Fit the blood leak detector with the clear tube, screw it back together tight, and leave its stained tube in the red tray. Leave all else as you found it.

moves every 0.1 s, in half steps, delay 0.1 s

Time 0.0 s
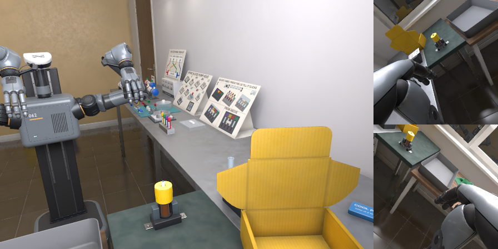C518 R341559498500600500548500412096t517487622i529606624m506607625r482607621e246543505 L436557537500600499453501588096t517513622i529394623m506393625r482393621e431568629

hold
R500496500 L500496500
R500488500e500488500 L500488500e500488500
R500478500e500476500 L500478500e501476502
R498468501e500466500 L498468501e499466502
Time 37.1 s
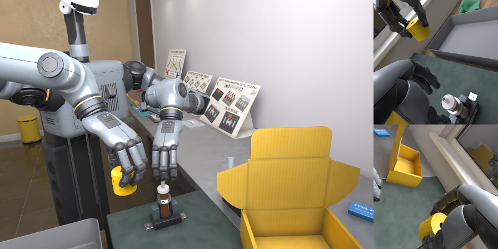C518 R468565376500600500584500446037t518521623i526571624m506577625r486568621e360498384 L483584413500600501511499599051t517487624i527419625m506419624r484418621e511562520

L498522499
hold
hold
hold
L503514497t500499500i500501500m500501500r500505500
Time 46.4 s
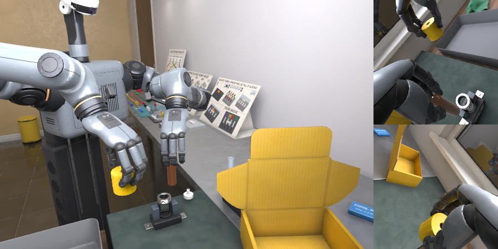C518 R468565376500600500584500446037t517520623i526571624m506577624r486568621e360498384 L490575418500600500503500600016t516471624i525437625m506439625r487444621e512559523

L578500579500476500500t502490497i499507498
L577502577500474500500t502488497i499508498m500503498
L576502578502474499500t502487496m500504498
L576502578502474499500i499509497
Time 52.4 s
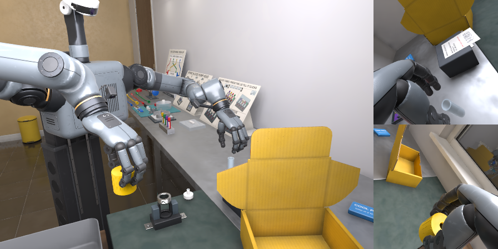C518 R468565376500600500584500446037t517520623i526571625m506577624r486568621e360498384 L538593472501600501440500580045t517485624i526423625m506422624r485423621e499556579

Ri501490498r499499499
Ri501490498m499486496r499499499
Ri501490498m499486496r499498499
Ri501490498m499486496r499498500 L502500499t500496500i500503500m500503500r500503500
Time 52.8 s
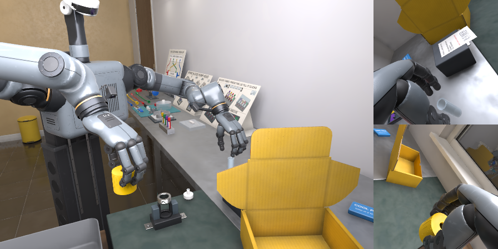C518 R468565377500600500584500446037t517520623i526571625m506577624r486568620e360498384 L537595472500600500440500580045t517485624i526423625m506422624r485423621e498557579

Ri501490498m499486496r499498500 L511508497i500502500m500501500
Ri501490498m499486496r499498500 L517518495t500492499i500505500m500502500
Ri501490497r499498500 L513526496t500499500i500501500
Ri501490497r499498500 L505530496t500495499i500503499m500502500r501506500
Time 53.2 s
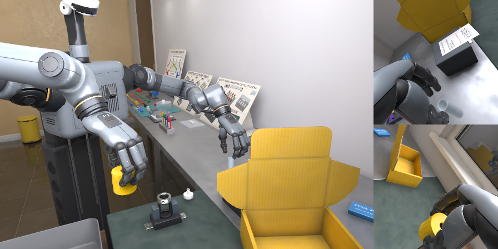C518 R468565377500600500584500446037t517520623i526571625m506577624r486568621e360498384 L540598471500600500440500580037t517479624i526426625m506424624r485425621e499558578

Ri501490498m499486496r499498500 L502532499t500499500i500503500r500503500
Ri501490498m499486496r499499500 L498528501t500496500i500505500m500505500r501506500
Ri501490498m499486496r499499500 L498516501500502500500t500497500m500505500r501506500
Ri501489498m499486496r499499500 L500504500t500497500i500505500m500505500
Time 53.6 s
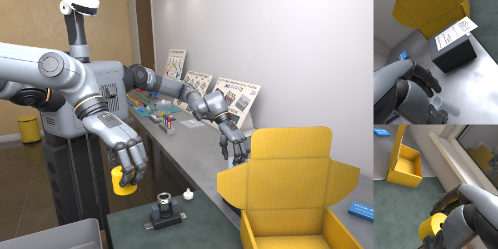C518 R468565377500600500584500446037t517520623i526571624m506577624r486568621e360498384 L540604471500600500440500580031t517477623i526430625m506428624r485430621e498561577

Ri501490498m499486496r499499500 L502500499500498500500t500496500i500505500m500505500r501506500
Ri501490498m499486496r499499500 L500500500500496500500i500505500m500505500r501506500
Ri501490498m499486496r499499499 Lt500496500i500505500m500505500r501506500
Ri501490498m499486496r499499499 L500498500500502500500t500496500i500505500m500505500r501506500
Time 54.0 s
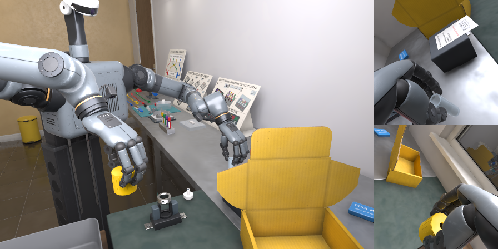C518 R468565377500600500584500446037t517520623i526571624m506577624r486568621e360498384 L540604471500600500439500580022t517473623i525436625m506434624r486438621e498562577

Ri501490498m499486496r499498499 Lt500501500i500501500m500505500r501506499
Ri501490498m499486496r499498500 Lm500505500r501506499
Ri501490498m499486496r499498500 Lm500505500r501506500
Ri501490498m499486496r499498500 Lt500498500i500501500m500501500r500502500
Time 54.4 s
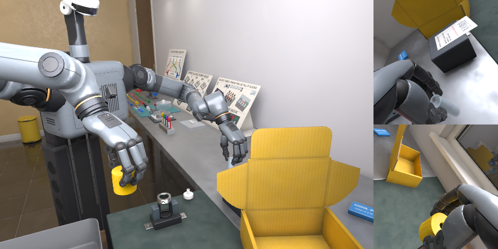C518 R468565377500600500584500446037t517520623i526571624m506577624r486568620e360498384 L540604471500600500440500580019t517474624i525437625m506439625r487445621e498562577

Ri501490498m499486496r499498500 L498496501t500493499i500504499r500498500
Ri501490498m499486496r499498500 L498480501t500491498m500500499
Ri501490498m499486496r499498500 L500458500i500504499
Ri501490498m499486496r499499500 L500436500t501492498i500505498m500503498
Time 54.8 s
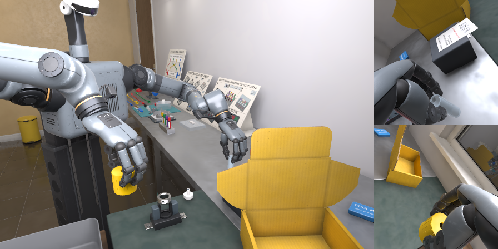C518 R468565377500600500584500446037t517520623i526571624m506577624r486568621e360498384 L540601471500600500440500580017t517472623i525438625m506439625r487445621e498561577

Ri501490498m499486496r499499500 L499420498t501492498i500506498
Ri501490498m499486496r499499500 L494416493500502500500
Ri501490498m499486496r499499500 L487420483500506500500
Ri501490498m499486496r499499499 L470430463500512500500
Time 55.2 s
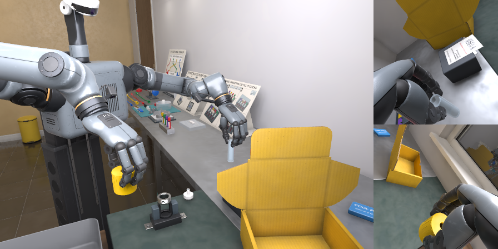C518 R468565377500600500584500446037t517520623i526571624m506577624r486568621e360498384 L539584470500600500441500581016t517471623i525438624m506439624r487444621e501555576

Ri501490498m499486496r499499499 L456444444500518500500
Ri501490498m499486496r499498499 L442468432501524502500
Ri501490498m499486496r499498500 L435486423501526502500
Ri501490498m499486496r499498500 L432496420500526500500
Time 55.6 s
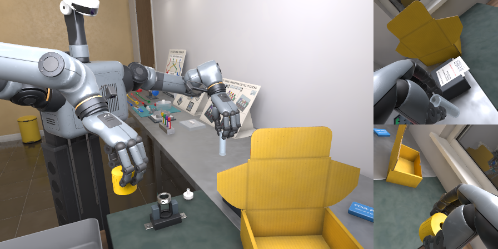C518 R468565377499600500584500446037t517520623i526571624m506577624r486568620e360498384 L528574457500600501454499589016t517471623i525438624m506439624r487444621e507554567

Ri501490498m499486496r499498500 L432498418498528501500
Ri501490498m499486496r499498500 L432500420498528501500e519508425
Ri501490498m499486496r499498500 L432500420498528501500
Ri501490498m499486496r499498500 L432498420500528500500t501490498m500504499
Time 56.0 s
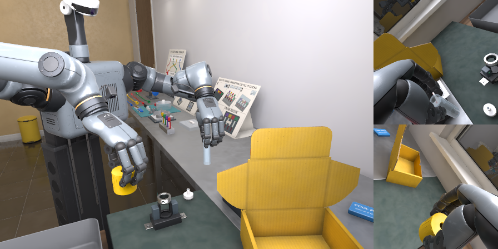C518 R468565377499600500584500446037t517520623i526571624m506577624r486568621e360498384 L514574440500600500473500596016t517471623i525438624m506439624r487444621e512557550

Ri501490498m499486496r499499500 L432498420500526500500t502488497i499507498
Ri501490498m499486496r499499500 L432500420498526501500
Ri501490498m499486496r499499500 L433500422498528501500
Ri501490498m499486496r499499500 L435498423498526501500
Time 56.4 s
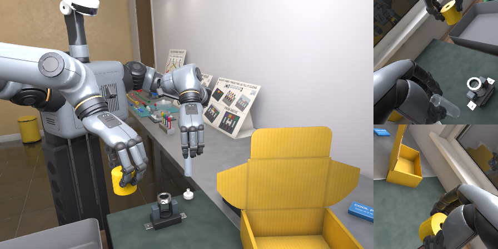C518 R468565376499600500584500446037t517520623i526571624m506577624r486568621e360498384 L499574422500600501494499600016t517471623i525438624m506439625r487444621e514558531

Ri501490498m499486496r499499499 L441498430498524501500
Ri501490498m499486496r499499499 L454500445498518501500
Ri501490498m499486496r499499499 L468500464498512501500
Ri501490498m499486496r499498500 L484498482t501490497
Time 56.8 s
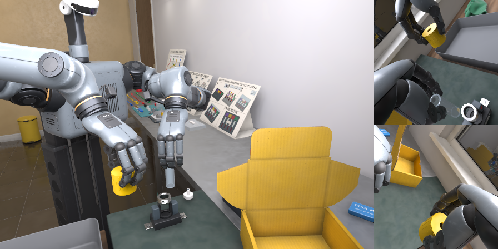C518 R468565376500600500584500446037t517520623i526571624m506577624r486568620e360498384 L487574408500600501510499600016t517471623i525438625m506439625r487444621e512557515

Ri501490498m499486496r499498500 L495500497500502500500t501492498i500506498m500503498
Ri501490498m499486496r499498500
Ri501490498m499486496r499498500
Ri501490498m499486496r499498500 L498502501498500501500i500505499m500503499
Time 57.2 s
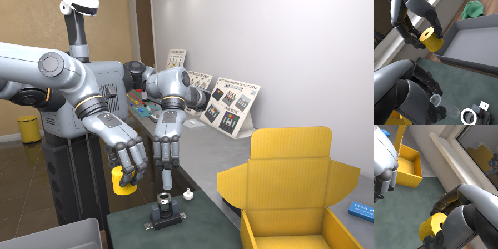C518 R468565377500600500584500446037t517520623i526571624m506577624r486568621e360498384 L486574407500600501512499599016t517471623i525438624m506439624r487444621e511557513

Ri501490498m499486496r499498500 L493512511496500499500
Ri501490498m499486496r499499500 L485522521496500499500
Ri501490498m499486496r499499500 L485526521
Ri501490498m499486496r499499500 L489524514498500501500
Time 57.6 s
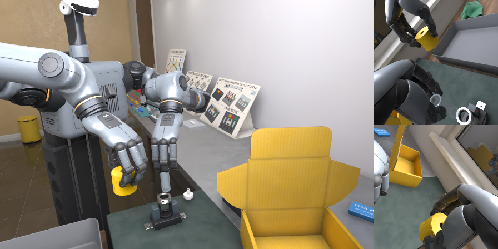C518 R468565376500600500584500446037t517520623i526571624m506577624r486568621e360498384 L484577409500600498512502599016t517471623i525438625m506439624r487444621e511559516

Ri501490498m499486496r499499500 L493524506498500501500
Ri501490498m499486496r499499499 L497524503
Ri501490498m499486496r499499499 L499520502
Ri501490498m499486496r499498499 L501518502
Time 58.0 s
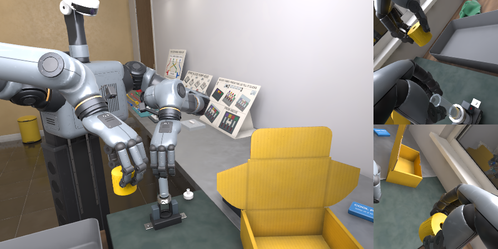C518 R468565376500600500584500446037t517520623i526571624m506577624r486568621e360498384 L483583411500600497511503599016t517471623i525438625m506439624r487444621e510562518

Ri501490498m499486496r499498500
Ri501490498m499486496r499498500
Ri501490498m499486496r499498500 L500500500
Ri501490498m499486496r499498500
Ri501490498m499486496r499498500 L500502500
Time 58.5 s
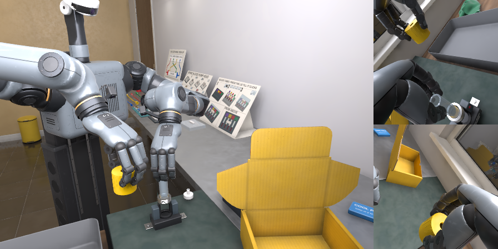C518 R468565377500600500584500446037t517520623i526571624m506577624r486568621e360498384 L483585411500600497511503599016t517471623i525438625m506439624r487444621e510563519

Ri501490498m499486496r499498500 L500516500
Rt503526493i501490498m499486495r499499500 L500532500
Ri501490498m499486495r499499500 L500544500
Ri501490498m499486496r499499500 L500544500
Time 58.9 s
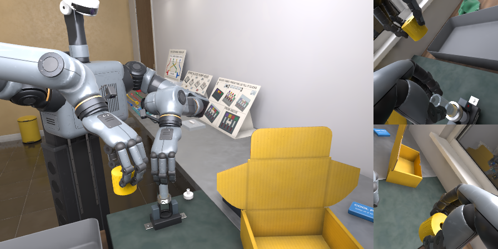C518 R468565377500600500584500446037t517520623i526571624m506577624r486568621e360498384 L483588411500600497511502599016t517471623i525438625m506439624r487444621e509565520

Ri501490498m499486496r499499500 L501536502
Ri501490498m499486496r499499500 L501524502
Ri501490498m499486496r499499500 L500518500
Ri501490498m499486496r499499500 L500516500
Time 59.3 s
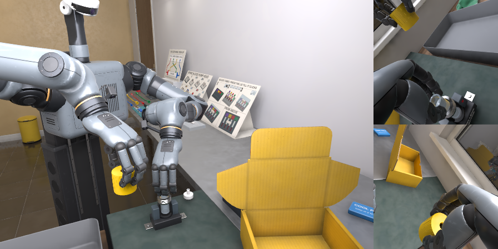C518 R468565377500600500584500446037t517520623i526571624m506577624r486568621e360498384 L483596411500600497511503599016t517471623i525438625m506439624r487444621e508568521

Ri501490498m499486496r499499500 L500510500
Ri501490498m499486496r499500500
Ri501490498m499486496r499500500
Ri501490498m499486496r499499500
Rt502526494i501490498m499486496r499499499
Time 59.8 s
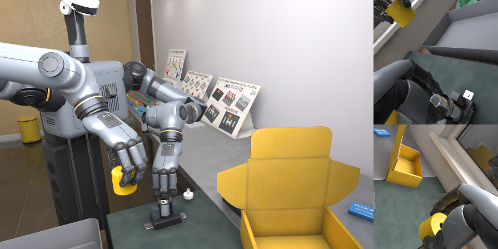C518 R468565377500600500584500446037t517520623i526571624m506577624r486568621e360498384 L483598411500600497511503599016t517471623i525438625m506439624r487444621e507569522

Ri501490498m499486496r499499499 L500502500
Ri501490498m499486496r499499499 Lt500494499i500505499m500502499
Ri501490498m499486496r499498500 Lt500498500i500502500m500501500
Rt501526493i501490498m499486496r499498500 L500502500500498500500t500501500i500499500m500499500
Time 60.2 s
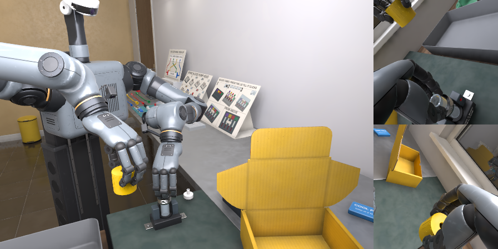C518 R468565377500600500584500446037t517520624i526571624m506577624r486568620e360498384 L483598411500600497511503599017t517472623i525438625m506439624r487444621e507569522

Ri501490498m499486496r499498500 Lt500501500i500498500m500498500r500498500
Ri501490498m499486496r499498500 L500498500500502500500t500501500i500497500m500498500r500497500
Rt502526493i501490498m499486496r499498500 L500482500t500502500i500496500m500497500r500496500
Ri501490498m499486496r499498500 L502462501t500505500i501493500m500493500r499493500
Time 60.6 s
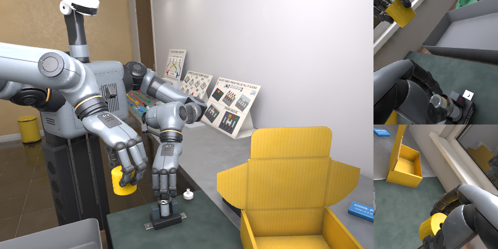C518 R468565377500600500584500446037t517520624i526571624m506577624r486568621e360498384 L483598411500600497512503599020t517473624i525436625m506437624r486442621e507569522

Ri501490498m499486496r499499500 L505452511t500510500i501489500m500487500r498483500
Ri501490498m499486496r499499500 L513450523t500513500i501486500m500486500
Ri501490498m499486496r499499500 L531468549502500499500t500509500i501490500m500489500r499489500
Ri501490498m499486496r499499500 L547486572r499491500
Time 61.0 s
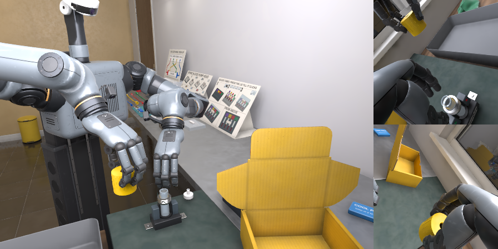C518 R468565376500600500584500446037t517520624i526571624m506577624r486568621e360498384 L485588414500600497512503599044t517484624i526423625m506424625r485427621e510566523

Ri501490498m499486496r499499499 L555502586502500501500e510482589
Ri501490498m499486496r499499499 L556514588504500501500
Ri501490498m499486496r499499499 L547538574
Ri501490498m499486496r499498500 L536560556
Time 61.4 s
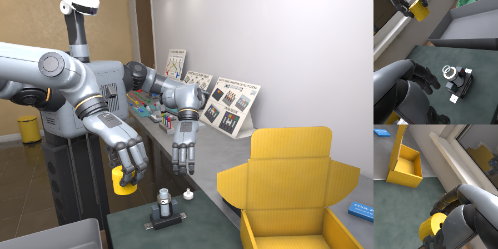C518 R468565377500600500584500446037t517520624i526571624m506577624r486568620e360498384 L497590432500600499512501599050t516487624i527420625m506420624r484420621e512562541

Ri501490498m499486496r499498500 L522574533
Ri501490498m499486496r499498500 L511580516
Ri501490498m499486496r499498499 L504568505
Ri501490498m499486496r499498500 L499550502
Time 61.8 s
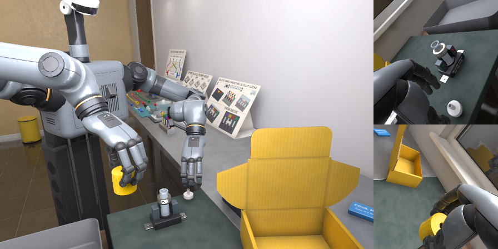C518 R468565377500600500584500446037t517520624i526571624m506577624r486568621e360498384 L501606439500600500512500599050t516487624i527420625m506420624r484420621e508566552

Ri501490498m499486496r499498500 L498526501
Ri501490498m499486496r499498500
Ri501490498m499486496r499499500 L500500500
Ri501490498m499486496r499499500
Ri501490498m499486496r499499500 L500502500t500496500i500503500m500503500r500503500
Ri501490498m499486496r499499500 L496516499i500502500m500501500r500504500
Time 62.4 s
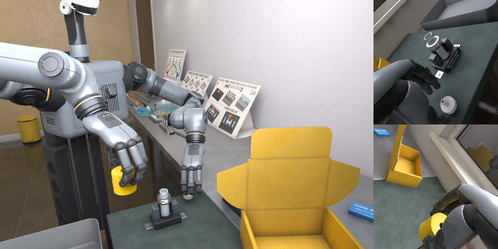C518 R468565377500600500584500446037t517520624i526571624m506577624r486568621e360498384 L501611439500600500512500599050t517487624i527420625m506420624r484420621e506569552

Ri501490498m499486496r499499500 L492530500t501492499i500504499m500502499r501506500
Ri501490498m499486496r499499499 L494536502t500496500i500504500m500504500r500504500
Ri501490498m499486496r499499499 L496532501t500496500i500505500m500505500r500505500
Ri501490498m499486496r499498499 L498520501t500497500i500504500r500505500
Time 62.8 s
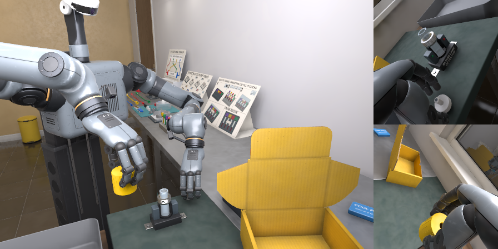C518 R468565377500600500584500446037t517520624i526571624m506577624r486568621e360498384 L500616439500600500512500599041t517481623i526424624m506423624r485425621e505571552

Ri501490498m499486496r499498500 L500506500500502500500t500497500i500505500m500504500r500505500
Ri501490498m499486496r499498500 L500500500500500500500t500496500i500505500m500504500r500505500
Ri501490498m499486496r499498500 L500500500500496500500i500504500m500504500r500505500
Ri501490498m499486496r499498500 Lt500496500i500505500m500504500r500505500
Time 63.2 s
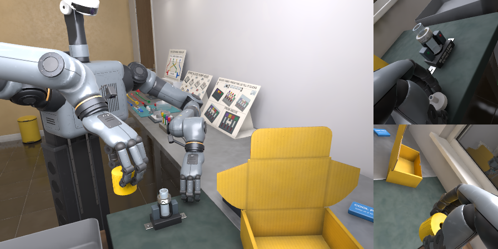C518 R468565377500600500584500446037t517520624i526571624m506577624r486568621e360498384 L500619439500600500512500599032t517477623i526430625m506428624r485431621e504572552

Ri501490498m499486496r499498500 L500500500500502500500t500496500i500505500m500504500r500505500
Ri501490498m499486496r499498500 Lt500501500i500499500m500504500r500505500
Ri501490498m499486496r499499500 Li500499500m500504500r500505500
Ri501490498m499486496r499500500 Lm500505501r500505500
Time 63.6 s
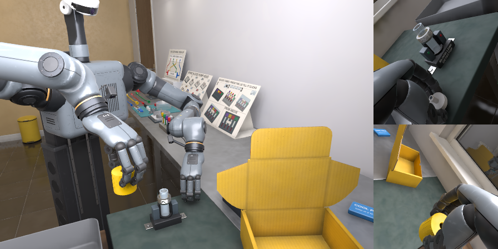C518 R468565377500600500584500446037t517520624i526571624m506577624r486568621e360498384 L500619439500600500512500599027t517476624i525432625m506433624r486437621e504572552

Ri501490498m499486496r499500500 Lt500496500i500503500m500499500r500501500
Ri501490498m499486496r499499500 L498496501t501491499i500505499m500500499r500499500
Ri501490498m499486496r499498499 L498480501
Ri501490498m499486496r499498499 L500460500m500502499
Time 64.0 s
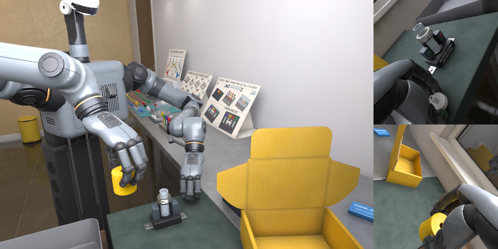C518 R468565377500600500584500446037t517520624i526571624m506577624r486568621e360498384 L500619439500600500512500599026t517476624i525432625m506434625r486440621e504572552

Ri501490498m499486496r499499499 L502438499i500505498
Ri501490498m499486496r499498500 L500422500t501492498i500506498m500503499
Ri501490498m499486496r499498500 L500414500
Ri501490498m499486496r499498500 L499414496t501491498i499507499m500503499r500501500
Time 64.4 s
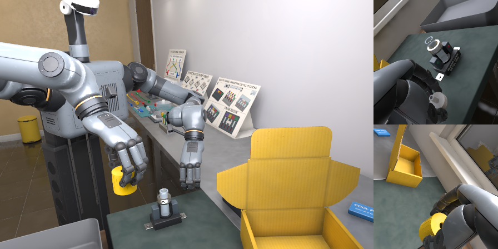C518 R468565377500600500584500446037t517520624i526571624m506577624r486568620e360498384 L500606439500600500512500599025t517475624i525432624m506434624r486439621e507567552

Ri501490498m499486496r499498500 L490418482
Ri501490498m499486496r499499500 L481430464
Ri501490498m499486496r499499500 L465454439
Ri501490498m499486496r499499500 L456478421
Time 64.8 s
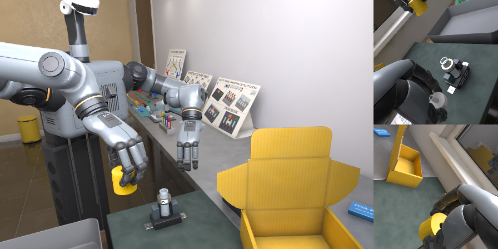C518 R468565377499600500584500446037t517520624i526571624m506577624r486568621e360498384 L498589435500600500512500599025t517474624i525433625m506434624r486440621e511562546

Ri501490498m499486496r499499500 L452492416
Ri501490498m499486496r499499500 L453500420t501490498
Ri501490498m499486496r499499500 L461510434t501489497i499508498m500504499
Ri501490498m499486496r499499500 L470516450t501487497
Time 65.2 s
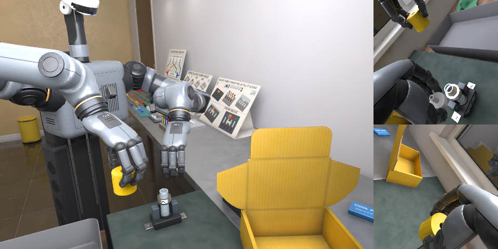C518 R468565376499600500584500446037t517520624i526571624m506577624r486568621e360498384 L488586418500600500512500599025t517474624i525433625m506434624r486440621e511563526

Ri501490498m499486496r499499499 L484518474i499509498
Ri501490498m499486496r499499499 L495516491t502489498i499508498
Ri501490498m499486496r499499499 L500516500t502491498i499507498m500503499
Ri501490498m499486496r499498500 L500516500
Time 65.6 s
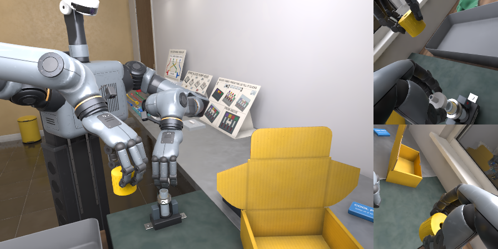C518 R468565376500600500584500446037t517520624i526571624m506577624r486568620e360498384 L484590410500600500512500599024t516474623i525433625m506434624r486440621e509564519

Ri501490498m499486496r499498500 L498518501
Ri501490498m499486496r499498500 L498518499
Ri501490498m499486496r499498500 L499516498
Ri501490498m499486496r499498500 L500514500
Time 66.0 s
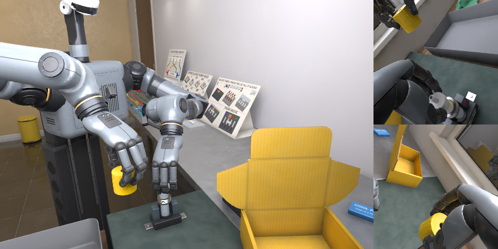C518 R468565377500600500584500446037t517520624i526571624m506577624r486568621e360498384 L483593410500600500512500599024t516475624i525433625m506434624r486440621e509566520

Ri501490498m499486496r499498500
Ri501490498m499486496r499499500
Ri501490498m499486496r498500500 Li500505499
Ri501490498m499486496r498500500 Lt501488498i500506499
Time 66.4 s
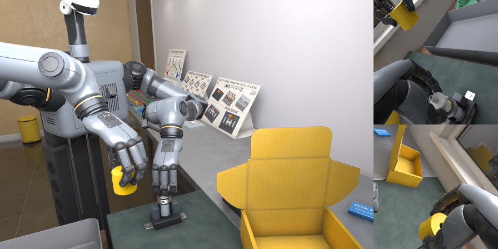C518 R468565377500600500584500446037t517520624i526571624m506577624r486568621e360498384 L483595410500600500512500599024t517475624i525433624m506435624r486440621e508567520

Ri501490498m499486496r499499500 Lt501490498i500505499
Ri501490498m499486496r499498499 L499502498500498500500t500497500i500502500m500501500
Ri501490498m499486496r499498499 Lt500501500i500500499m500499500r500499500
Ri501490498m499486496r499499500 Lt500502500i500499500r500498500
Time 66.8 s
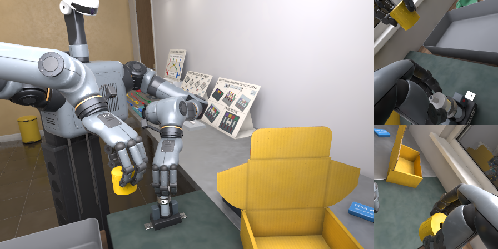C518 R468565377500600500584500446037t517520624i526571624m506577624r486568621e360498384 L483595410500600500511500599025t517476624i525433625m506435624r486440621e508567520

Ri501490498m499486496r499498500 L502498499t500502500i500498500m500498500r500497500
Ri501490498m499486496r499498500 L501480502500502500500t500502500i500497500m500497500r500497500
R501500504i501490498m499486496r499498500 L501458502i500498500
R507508517499494498500i501490498m499486496r498499500 L504444505500500500500t500506500i501493500m500491500r499491500
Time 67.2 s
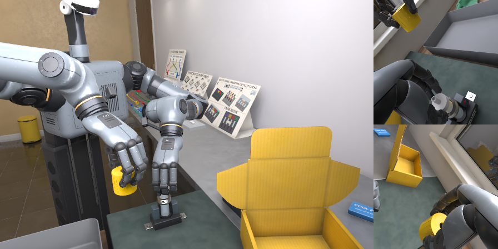C518 R468565376500600500584500446037t517520624i526571624m506577624r486568621e360498384 L483592410500600500512500599030t516478624i526430624m506432624r486437621e509566520

R513516536499486498500i501490498m499486496r498499500 L510442514500498500500t500511499i501488500m500487500r499487500
R524528558500478500500i501490498m499486496r498500500 L531454533500494500500t500512500i501486500m500485500r498481500
R531536574500472500500i501490498m499486496r498499500 L552470555500490500500e517480557
R532538580500468500500i501490498m499486496r498499500 L567482572500488500500r499491500
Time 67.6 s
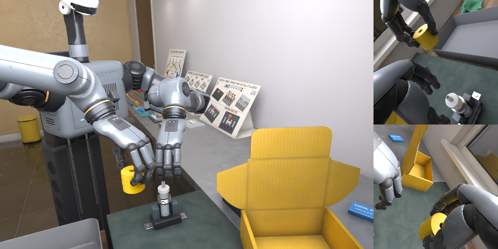C518 R472570386500600500590500457037t517520624i526571624m506577624r486568621e363497383 L488582415500600500509500600054t516489624i527418625m506418624r485421621e511562521

R532536578500470500500i501490498m499486496r498499499 L574486578500488500500
R523530562500476500500i501490498m499486496r498499499 L572490579502488501500
R514520540500484500500i501490498m499486496r499498499 L571490577502488501500
R508508519i501490498m499486496r499498500 L572490574502488499500
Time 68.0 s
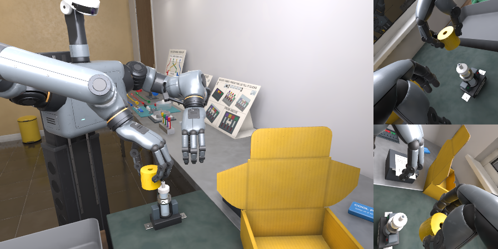C518 R478577401500600500597500476037t517520624i526571624m506577624r486568620e374496382 L504579432500600500499500600060t516492624i527415625m506415624r484415621e513559540

R502502506502498499500i501490498m499486496r499498500 L572488574500488500500
Ri501490498m499486496r499498500 L573488576500488500500
Ri501490498m499486496r499498500 L574490578502486499500
Rt502527492i501490498m499486496r499498500 L574490578502486499500
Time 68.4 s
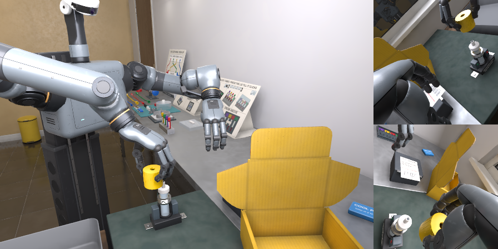C518 R478578402500600500598500478037t517520624i526571624m506577624r486568621e376496381 L520576449500600500490500599060t516492624i527415625m506415624r484415621e511554557

Ri501490498m499486496r498499500 L573490576500488500500
Ri501490498m499486496r498499500 L570490573500488500500
Ri501490498m499486496r498499500 L564490568502488499500
Ri501490498m499486496r498499500 L552492553502490499500
